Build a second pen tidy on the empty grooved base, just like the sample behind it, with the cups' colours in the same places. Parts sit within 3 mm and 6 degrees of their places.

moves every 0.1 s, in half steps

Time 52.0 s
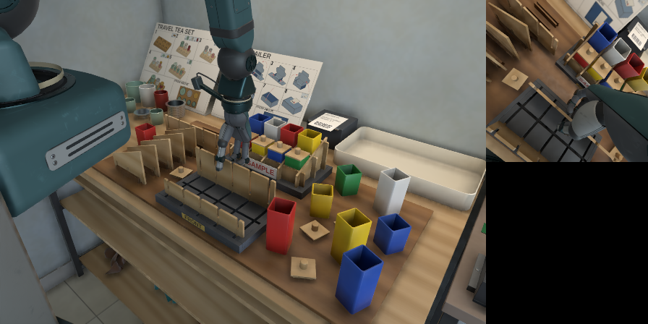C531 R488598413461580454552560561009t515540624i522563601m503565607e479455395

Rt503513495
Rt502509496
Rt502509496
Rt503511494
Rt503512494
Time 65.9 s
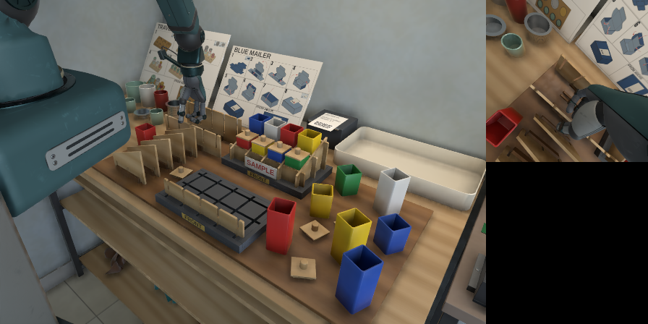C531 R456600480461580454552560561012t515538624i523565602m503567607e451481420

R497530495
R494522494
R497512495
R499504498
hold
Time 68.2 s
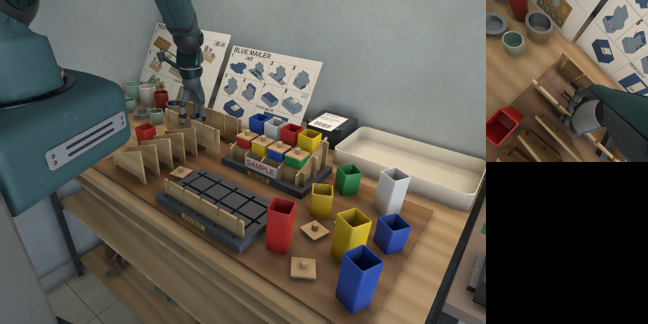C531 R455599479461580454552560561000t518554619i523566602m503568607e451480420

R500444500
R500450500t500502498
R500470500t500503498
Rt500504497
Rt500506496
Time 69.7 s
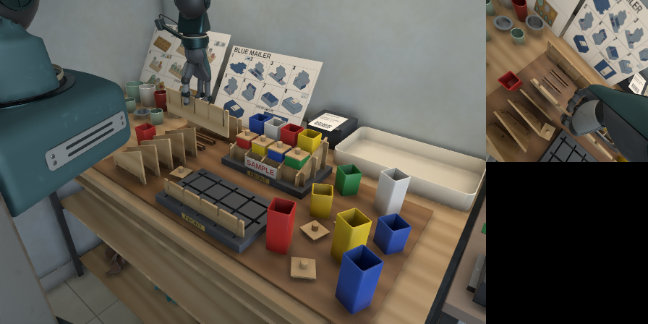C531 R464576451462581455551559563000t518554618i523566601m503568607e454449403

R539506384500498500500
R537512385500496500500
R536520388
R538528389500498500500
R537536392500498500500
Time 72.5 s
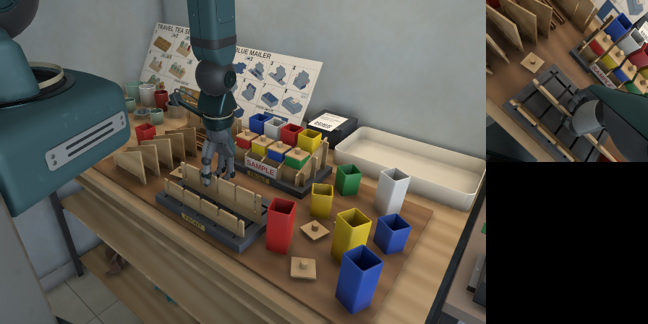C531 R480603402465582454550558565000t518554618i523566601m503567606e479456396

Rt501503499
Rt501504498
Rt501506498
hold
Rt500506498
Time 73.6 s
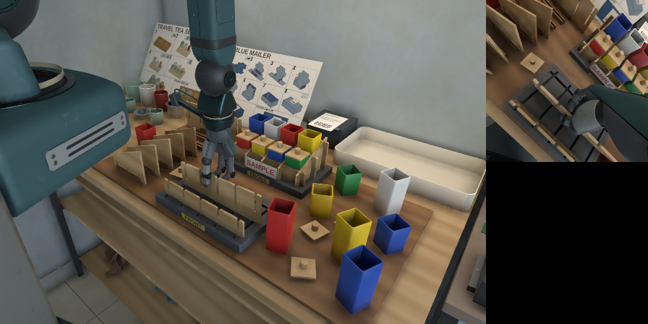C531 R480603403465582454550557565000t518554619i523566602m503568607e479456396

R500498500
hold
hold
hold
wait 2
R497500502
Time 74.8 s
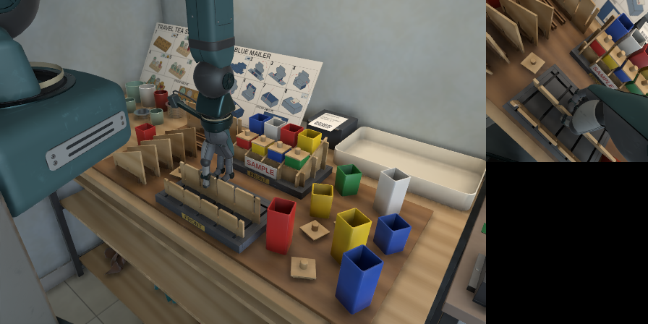C531 R479604403466582455550557565000t518554619i523566601m503568607e479457396

hold
R502502499
hold
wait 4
R499502498500500500500t498486505i500499500m500499500
Rm500499500
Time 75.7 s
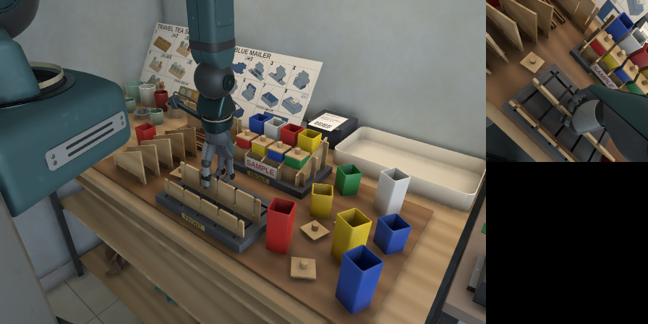C531 R479604403466582455550557566000t518552620i523565601m503567607e479457397

Rt499486505m500501500
Rt499493502i500501500m500501500
Rt500499500
Rt499500500
hold
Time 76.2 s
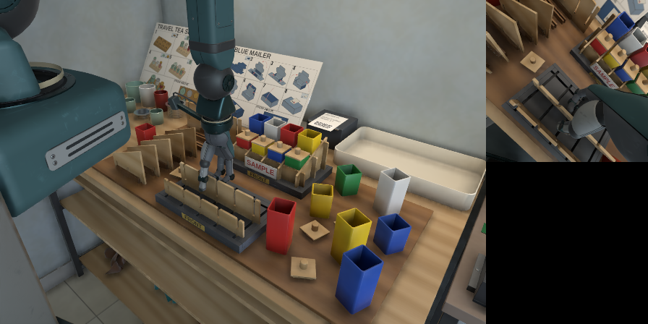C531 R479604402466582455550557566013t516539624i523566601m503568607e479457397

Rt499499500
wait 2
R502492503
R503484505
R502468511
R500454522
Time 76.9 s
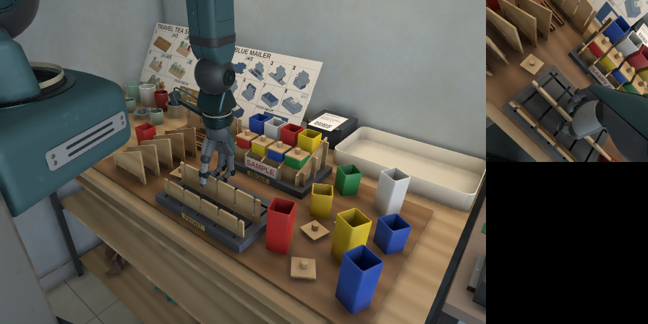C531 R480601404466582455550557566014t515538624i523566601m503568607e478454395

R499450553
R498454585498502501500
R495462606
R495470613498502501500
R496476615498502501500
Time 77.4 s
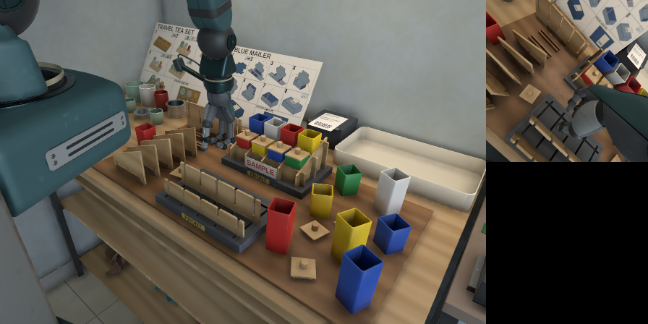C531 R479590425465582455550558565014t515538624i523566601m503568607e468450398

R497478616498502501500
R496482618
R496486618500504500500
R496488618500504500500
R496490618
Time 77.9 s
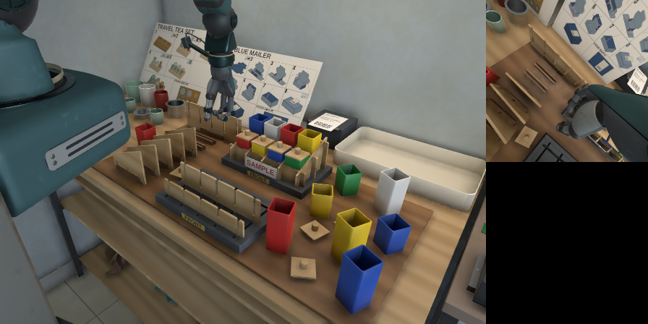C531 R478585456463581454551559563014t515538624i523566601m503568607e463459407

R496494618500502500500
R497498616498502501500
R497504609
R499510597500502500500
R498522566
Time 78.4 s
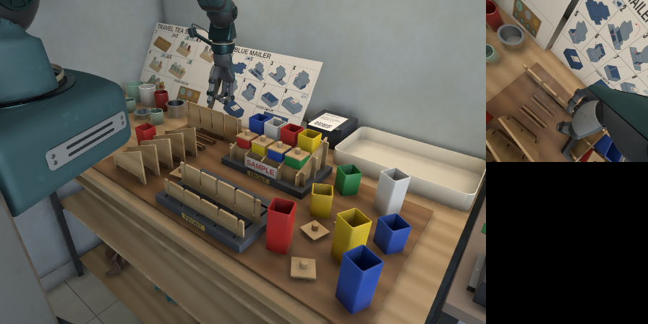C531 R478585485461579453551561561014t515538624i523566601m503568607e461481418

R499530534
R502522513
R501508504
hold
hold
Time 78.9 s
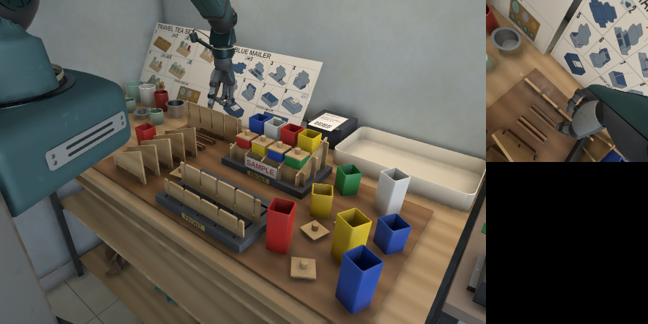C531 R477590490461580454551560561014t515538624i523566601m503568607e461489420

hold
hold
hold
R503516501
R503534501
R502544499
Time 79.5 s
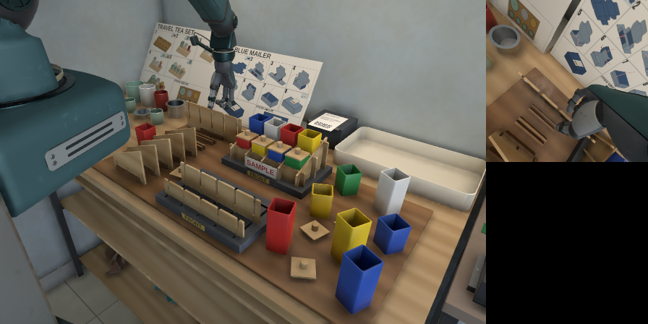C531 R478593490461580454551560561014t515538624i523566601m503568607e461492420

R500540500
R498530497
R496520493
R497512495
hold
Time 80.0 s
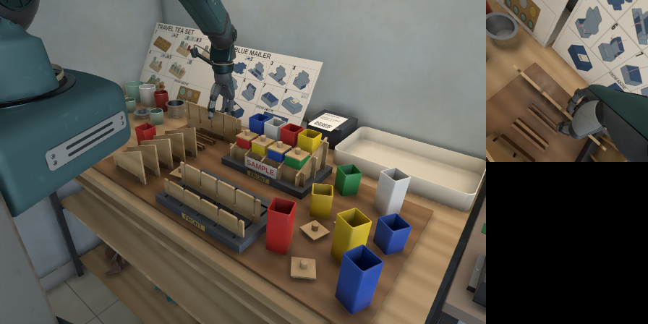C531 R477600489461580454551560561014t515538624i523566601m503568607e461496420

hold
hold
Rt503514495
R499500498
Rt503513494
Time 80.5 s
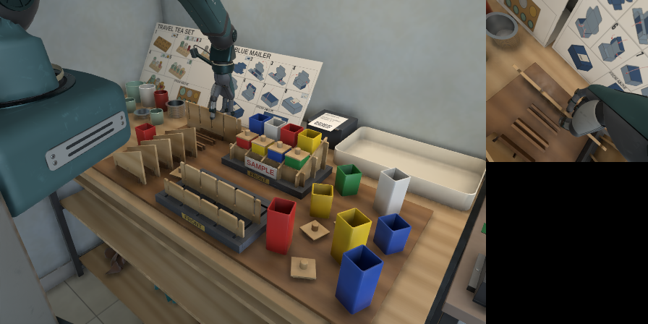C531 R477600489461580454551560561002t518550620i523566601m503568607e461496420

Rt502510495
hold
Rt502510494
Rt502512493
Rt502512492
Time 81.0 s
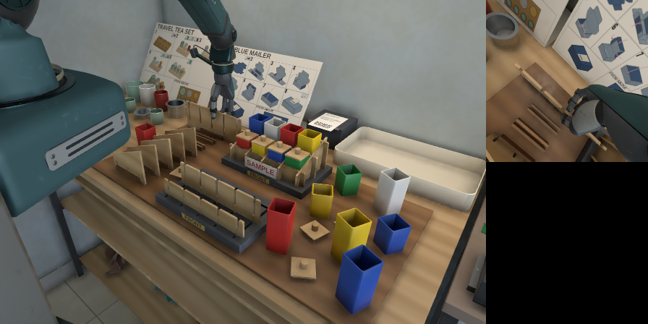C531 R477600489461580454551560561000t518555618i523566601m503570606e461496420

hold
Rt502511493
Rt501510494
hold
R500498500
R500488500
R500472500
R500448500
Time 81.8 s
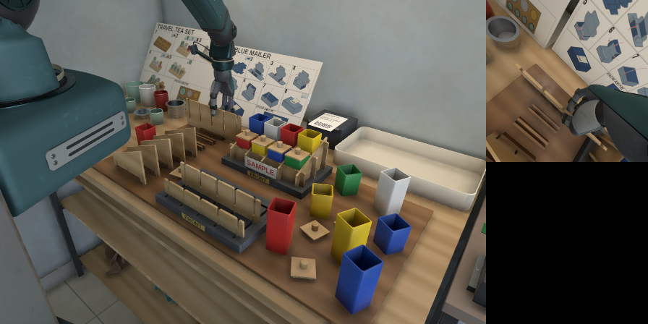C531 R477597489461580454551560561000t518555617i523567601m503570606e461494420

R500430500
R500430500t501503499
R500442500t501504499
R500466500t501505498
R501486502t501507497
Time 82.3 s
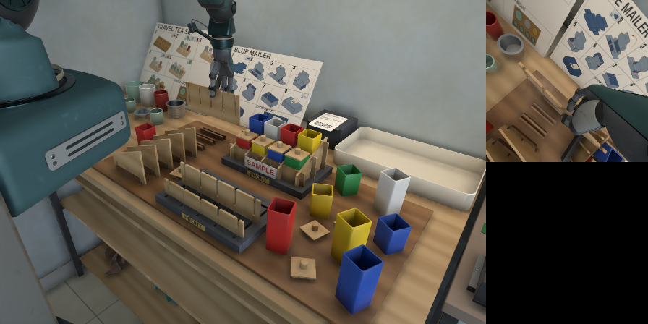C531 R477583489461580454551560561000t519555618i523567601m503569607e460482418

R500498500t501508496
Rt501509495
R502496499
R503476493
R505454482
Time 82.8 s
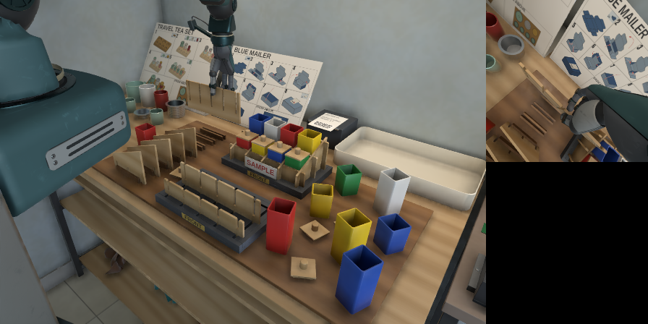C531 R477580488461580454551560561000t519556618i523568602m503569607e460481418

R511440455
R517440424
R522452399500498500500
R525470385500496500500
R528486379
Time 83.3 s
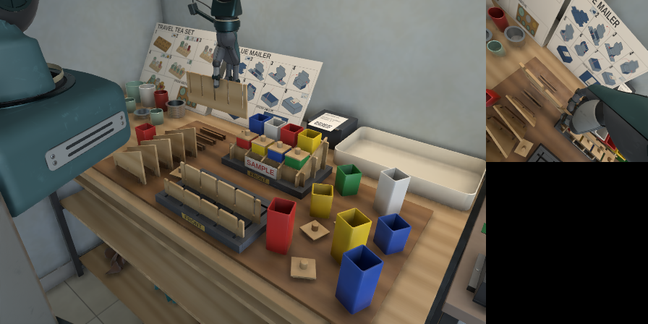C531 R482569468462580454551559562000t519556618i523568602m503569607e462457406

R530498378500498500500
R530508378500496500500
R527514377
R527522380
R526530383500496500500
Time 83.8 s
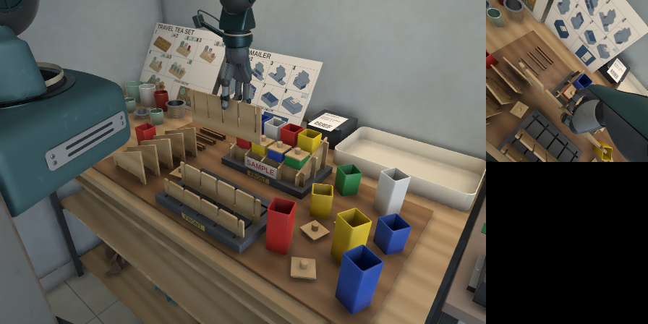C531 R489572433463581454550559564000t519556618i523568602m503569607e467443392

R527538384
R526546390
R522558402500498500500
R518564421
R511560452500498500500
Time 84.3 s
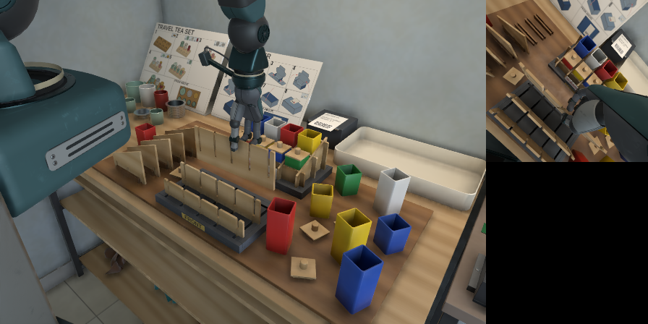C531 R495586408465581453549559565000t519556618i523568602m503569607e477445386

R506552477
R502532492
hold
hold
hold
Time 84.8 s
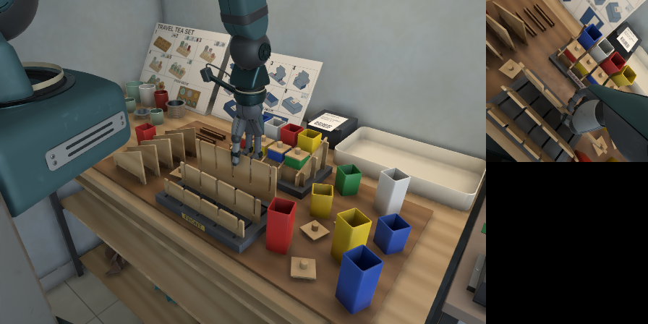C531 R495591406465581453549559565000t519556618i523568602m503569607e481449388

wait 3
R498502501
R498508501500498500500
R498510501
R500510500
R498508501
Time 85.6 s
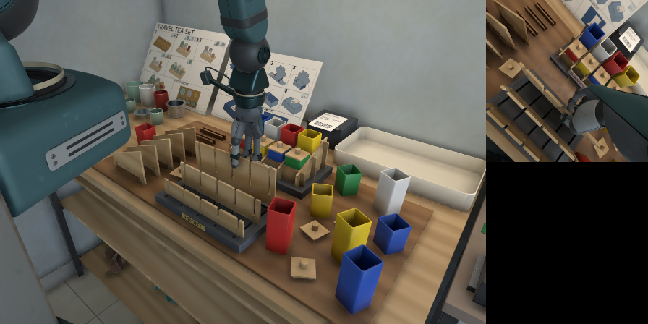C531 R495593406465581453548559565000t519556618i523568602m503569607e482451389

R498508501
R497508502
R498510501
R498510501
R500510500
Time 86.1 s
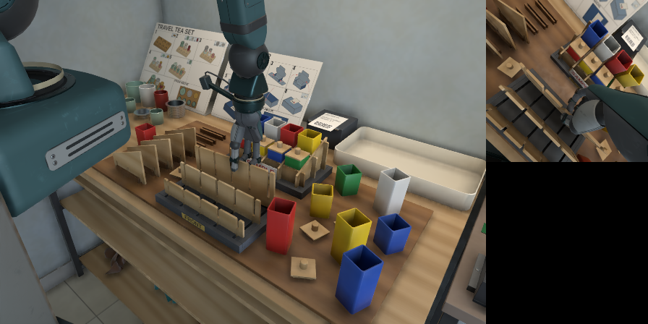C531 R495595407465581452548559565000t519556618i523568602m503569607e482453390

R502508499502500499500
R503508498
R502508496
R502508496
hold
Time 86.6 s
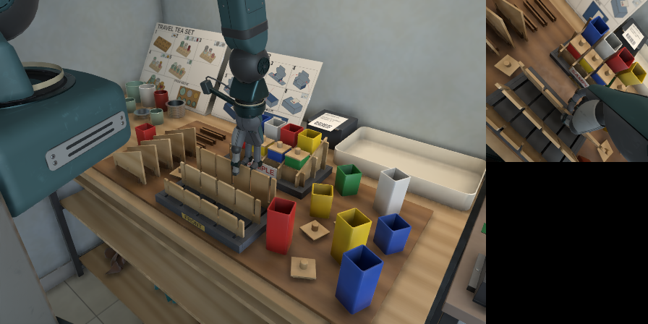C531 R495598406466581453548558565000t519556618i523567601m503569607e484454390

hold
hold
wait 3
Rt498486506i500499500m500499500
Ri500499500m500499500
Rt498486505i500501500m500501500
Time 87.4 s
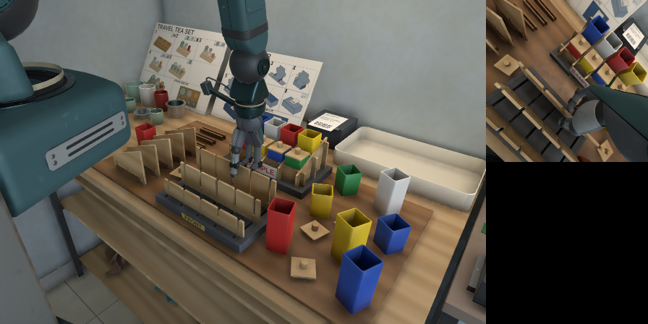C531 R495598406466581453548558565006t517547623i523567601m503569607e484454390

Rt498490503i500501500m500501500
Rt499494501
Rt499498500
hold
hold
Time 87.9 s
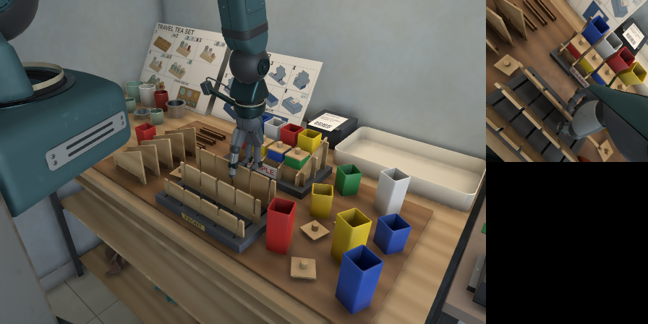C531 R495598406466581453548558565015t515538625i523568601m503570607e484454390

hold
hold
hold
hold
R501494502
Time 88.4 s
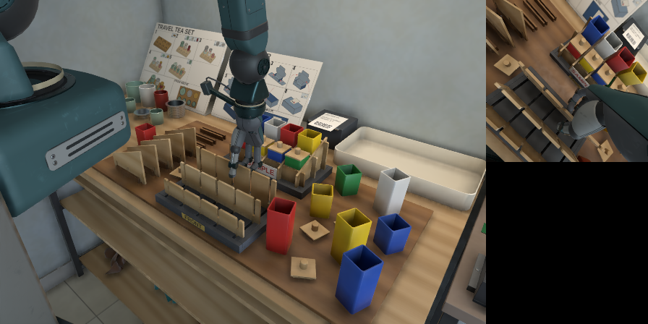C531 R495598406466581453548558565015t515538624i523568601m503570607e484454390

R502484506
R494468516
R479458530
R459460558498502501500
R444470582498504501500
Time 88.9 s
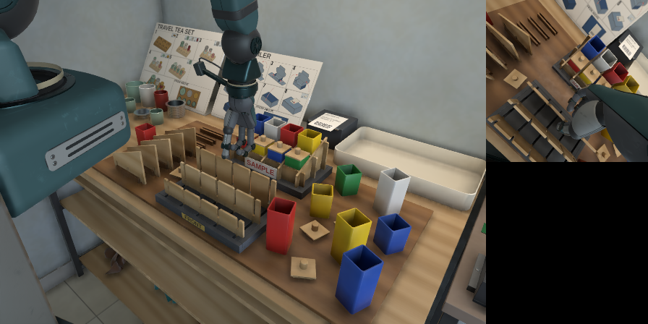C531 R490589415465581453549559565015t515538624i523568601m503570607e477449391

R435478598498504501500
R431484600498504501500
R430488601
R429492604500504500500
R429496604500504500500
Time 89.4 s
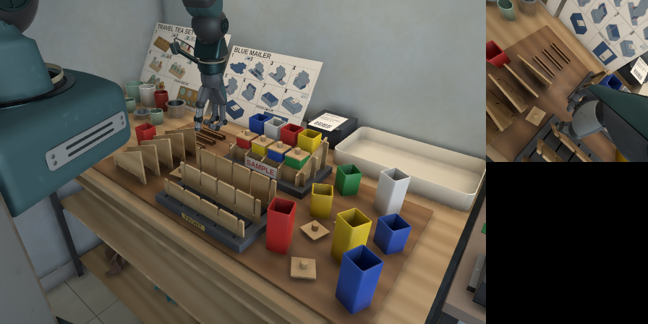C531 R474586439463580453550560563015t515538624i523568601m503570607e463451402

R430500601500504500500
R435508595500504500500
R443514585500504500500
R460526560
R479534530
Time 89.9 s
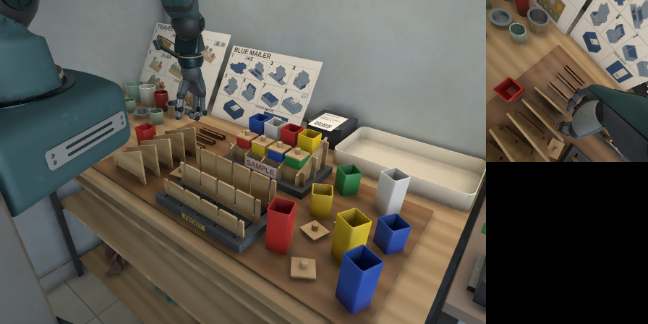C531 R458590463461580453551560561015t515538624i523568601m503570607e453461412

R492526510
hold
hold
hold
hold
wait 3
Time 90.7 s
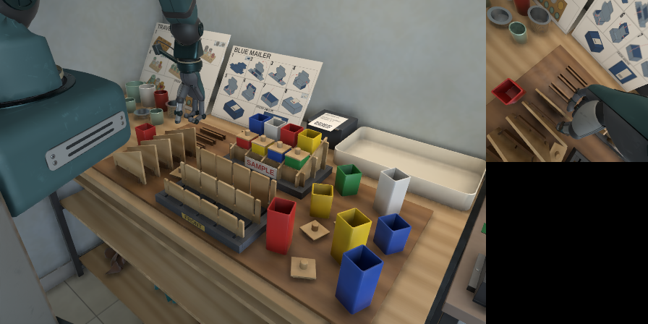C531 R457592464461580454551560561015t515538624i523568601m503570607e452464414

R500518500
R501534502
R501542502
R500540500
R497532495
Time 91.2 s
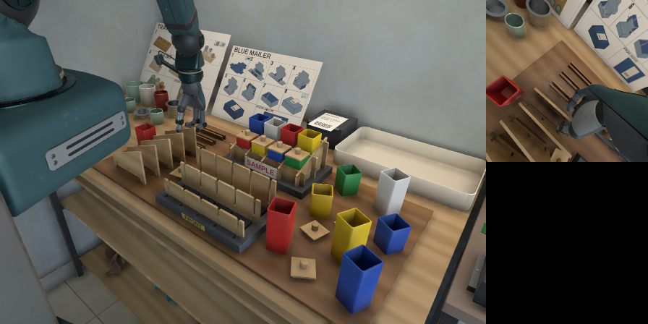C531 R457600464461580454551560561015t515538624i523568601m503570607e453470416

R496522493
R497510495
hold
hold
R500500500t503514495
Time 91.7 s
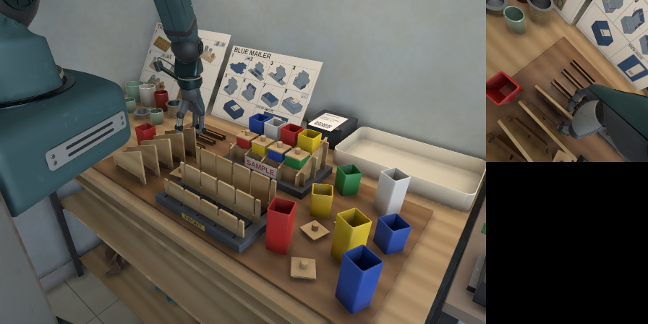C531 R457603463461580454551560561015t515538624i523568601m503570607e453471417

hold
Rt503513495
Rt502509495
hold
Rt501506496
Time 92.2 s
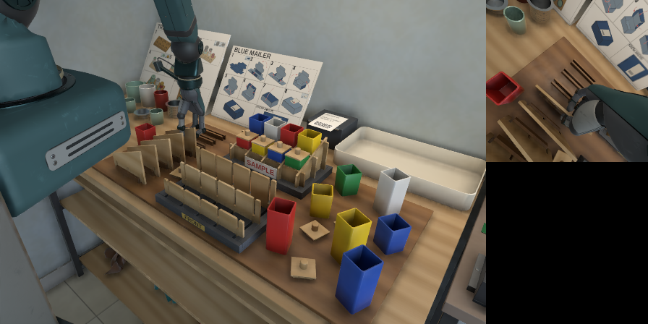C531 R457603463461580454551560561000t519554618i523568601m503570607e453471417

Rt501509495
Rt501510494
Rt501510494
hold
hold
R500488500
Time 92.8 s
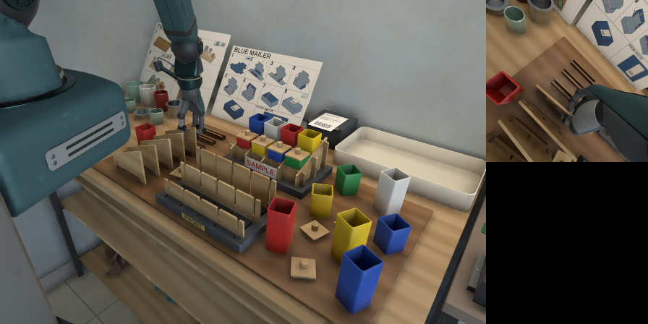C531 R457603463462580454551560562000t518556617i523568601m503571606e453471417

R500474500
R500462500500502500500
R500460500
R500472500t501502499
hold
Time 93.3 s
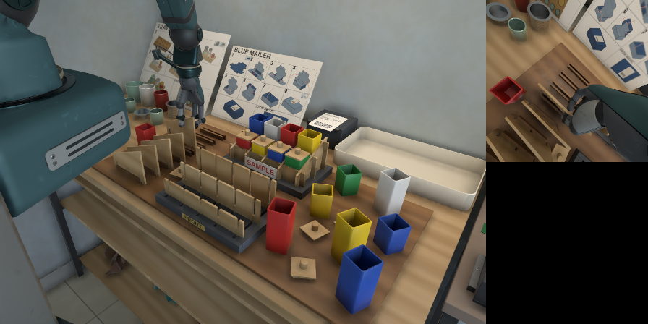C531 R457595463461580455552560561000t519556617i523569601m503571607e452465414

Rt501503499
Rt500505498
R502496499t500506497
R504478495500496500500t500507497
R508456487500492500500
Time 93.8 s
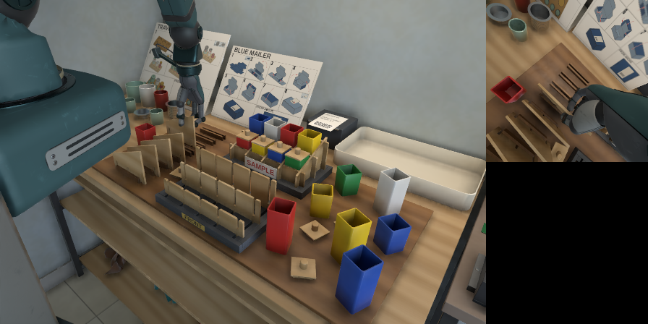C531 R457593462462580454551560561000t519556618i523569601m503571607e452464414

R521438470500482500500
R536432450498470501500
R549434432498458501500
R557444419498450501500
R562454412498444501500
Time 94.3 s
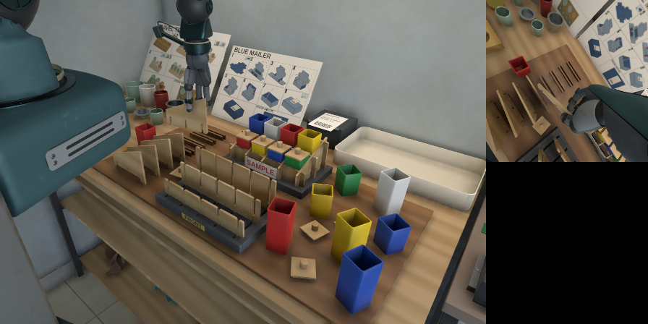C531 R467577448477580445531560574000t519557618i523569602m503571607e456448402

R565462410498442501500
R568468407498440501500
R568474407497440502500
R567480406497440502500
R567486406498440501500
